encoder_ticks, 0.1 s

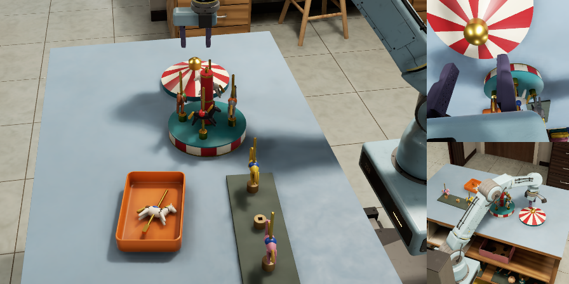R joints 32 35 2 74 -26 84 -136, 559 -301 946, -1 1 -100, -99 16 1, 50. Torso joints 389. Camera 749 939 1622, -13 -77 -62, -99 17 0
2417,2450,2073,2890,1758,3009,504,50,389

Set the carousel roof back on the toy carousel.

2429,2465,2076,2904,1771,2970,503,50,389
